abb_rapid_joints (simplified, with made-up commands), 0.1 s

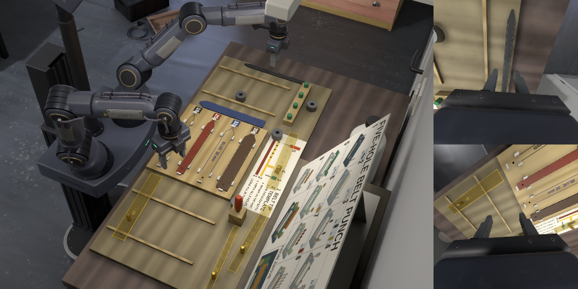R joints -20 16 -4 72 -19 97 39, 453 -201 198, 1 0 -100, 41 91 0, 60. L joints 6 37 -31 45 1 92 -30, 536 470 94, 0 0 -100, 0 100 0, 34. Torso joints 583. Base. Camera 1013 -1100 1524, -27 58 -77, 91 42 1
T_ROB_R: MoveAbsJ [-20.1,16.3,-3.5,71.5,-18.5,97.1,39.2], v10, fine, tool0;
T_ROB_R: g_MoveTo 59.6;
T_ROB_L: MoveAbsJ [6.1,37.1,-30.9,45.1,0.9,91.6,-29.9], v10, fine, tool0;
T_ROB_L: g_MoveTo 34.4;
Set_torso [583.3];
Set_base [0.0,0.0,0.0];

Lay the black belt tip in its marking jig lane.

T_ROB_R: MoveAbsJ [-15.2,8.8,-3.7,77.8,-19.5,97.0,20.8], v400, fine, tool0;
T_ROB_L: MoveAbsJ [5.2,37.6,-33.3,48.3,2.5,88.0,-30.7], v150, fine, tool0;
Set_base [-0.2,0.1,0.0];
